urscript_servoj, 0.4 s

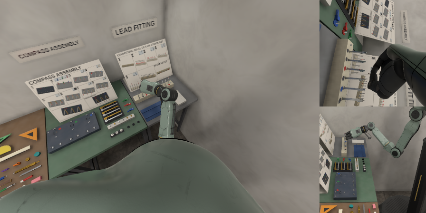R joints -9 11 115 47 -72 -96, 635 242 931, 77 25 -59, -17 97 19, 0, tips 22 49 128, 25 63 130, 8 52 82, -13 50 72. Torso joints 563. Base. Head 14 56. Camera 98 18 1531, 54 14 -83, 25 -97 0
servoj([-0.1555, 0.2004, 1.9986, 0.8146, -1.2639, -1.6759])
rq_move(255)
set_thumb([0.022, 0.049, 0.128])
set_index([0.025, 0.063, 0.130])
set_middle([0.008, 0.052, 0.082])
set_ring([-0.013, 0.050, 0.072])
set_torso([0.563])
set_base([0.000, 0.000, 0.0000])
set_head([0.2501, 0.9801])

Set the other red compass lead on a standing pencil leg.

servoj([-0.2105, 0.2687, 1.8965, 0.7704, -1.2538, -1.6232])
rq_move(254)
set_thumb([0.022, 0.051, 0.127])
set_index([0.026, 0.060, 0.129])
set_middle([0.008, 0.053, 0.080])
set_ring([-0.013, 0.050, 0.071])
